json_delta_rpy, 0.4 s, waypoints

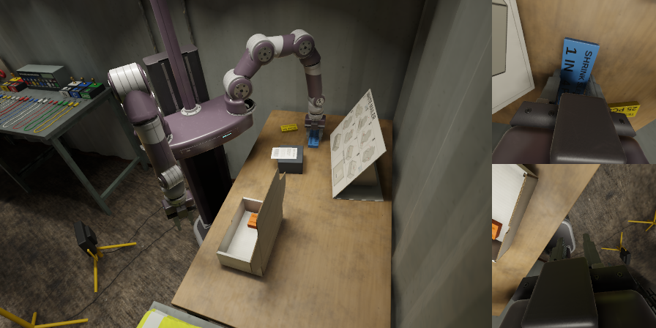R 381 -215 150, 1 -8 -100, -1 -100 8, 34. L 130 529 19, 0 -1 -100, -67 -74 1, 49. Base. Camera 1035 -200 928, -69 26 -67, 46 88 -13

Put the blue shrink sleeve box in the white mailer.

{"right": {"position": {"x": 0.1, "y": -0.5, "z": -0.1}, "rotation": {"roll": 0.1, "pitch": 0.0, "yaw": 0.0}}, "left": {"position": {"x": 59.6, "y": -60.7, "z": 136.4}, "rotation": {"roll": 0.7, "pitch": -0.8, "yaw": -1.0}, "grip": 0.50}, "base": {"forward": 0.1, "left": 0.1, "turn_left": 0.0}}
